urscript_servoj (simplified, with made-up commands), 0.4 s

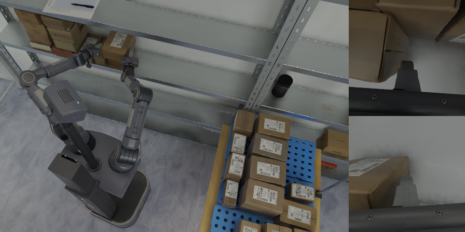R joints -18 62 15 77 9 -45 141, 723 114 1157, 94 34 5, 34 -94 1, 0. L joints 58 43 70 95 56 -23 -107, 674 324 1162, 94 -7 -33, 5 100 -7, 0. Torso joints 577. Base. Camera -363 -629 2583, 45 17 -87, 39 -92 2
right: servoj([-0.3125, 1.0751, 0.2656, 1.3383, 0.1513, -0.7878, 2.4674])
right: rq_move(255)
left: servoj([1.0086, 0.7545, 1.2141, 1.6667, 0.9738, -0.3936, -1.8762])
left: rq_move(255)
set_torso([0.577])
set_base([0.000, 0.000, 0.0000])

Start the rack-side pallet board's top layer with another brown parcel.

right: servoj([-0.3490, 1.1430, 0.2680, 1.2124, 0.1891, -0.7396, 2.4251])
right: rq_move(254)
left: servoj([0.9352, 0.7828, 1.1954, 1.6456, 0.9426, -0.4444, -1.8515])
left: rq_move(254)
set_base([0.000, 0.000, 0.0003])
